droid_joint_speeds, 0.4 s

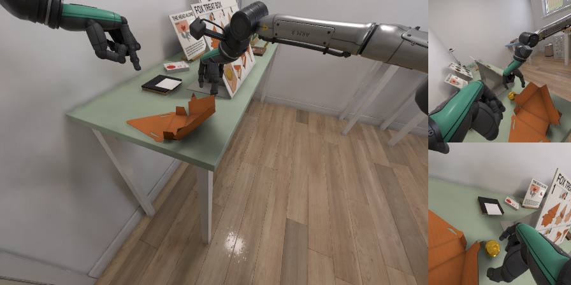R joints 122 26 -102 73 -86 51 -150, 694 -31 73, -3 15 -99, 93 37 3, 44, tips 15 6 125, 15 87 126, 6 43 74, -10 40 66, -22 39 59. L joints 121 54 -88 86 123 -55 -11, 624 138 171, 0 -38 -93, -71 66 -27, 0, tips 21 -45 80, 17 -47 124, 6 -44 74, -10 -40 66, -22 -39 60. Torso joints 131. Base. Camera 213 -8 317, 71 -8 -70, -8 -100 2

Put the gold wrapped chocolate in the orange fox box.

[-0.05, -0.39, 0.03, -0.55, 0.06, 0.17, -0.54, 0.54, 0.000, 0.000, 0.000, 0.000, 0.000, 0.000, 0.000, 0.000, 0.000, 0.000, 0.000, 0.000, 0.000, 0.000, 0.000, 0.00, 0.00, 0.00, 0.01, -0.01, 0.00, 0.01, 1.00, 0.000, 0.000, 0.000, 0.000, 0.000, 0.000, 0.000, 0.000, 0.000, 0.000, 0.000, 0.000, 0.000, 0.000, 0.000, 0.000, 0.000, 0.000, 0.000]
